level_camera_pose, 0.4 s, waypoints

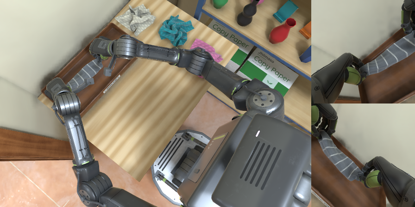R -230 832 420, -19 98 9, -87 -21 44, 0, tips 16 44 122, 21 58 125, 4 56 124, -13 53 122, -27 55 109. L -359 833 269, -11 99 10, 71 15 -69, 0, tips 16 -43 122, 21 -58 125, 4 -58 124, -12 -55 122, -28 -57 109. Base. Camera 933, 1 97 25, 100 -1 0
R442708355481598509413479544000t500500500i500500500m500500500r500500500l500500500 L410708317489599510571515431000t500500500i500500500m500500500r500500500l500500500 B500500500

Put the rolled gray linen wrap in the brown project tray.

R442712355481598509413479544000t500508497i500492497m500499499 L410713317t501495498i499505498m500501500
